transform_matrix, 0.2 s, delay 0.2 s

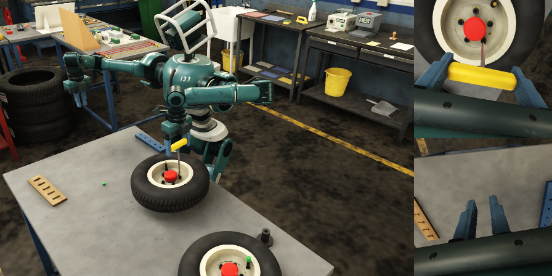R 419 -322 243, 0 1 -100, -100 3 0, 20. L 405 276 241, 0 0 -100, -100 4 0, 84. Base. Camera 1142 1002 922, -66 -53 -53, -63 78 1
right matrix: -0.028 -1.000 0.004 0.419 -1.000 0.028 0.009 -0.322 -0.009 -0.003 -1.000 0.243; gripper: 0.020
left matrix: -0.045 -0.999 0.000 0.405 -0.999 0.045 -0.003 0.276 0.003 0.000 -1.000 0.241; gripper: 0.084
base: 0.000 0.000 0.000

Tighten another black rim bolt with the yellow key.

right matrix: -0.028 -1.000 0.004 0.419 -1.000 0.028 0.009 -0.322 -0.009 -0.004 -1.000 0.243
left matrix: 0.034 -0.999 0.000 0.404 -0.999 -0.034 -0.003 0.277 0.003 0.000 -1.000 0.235; gripper: 0.075
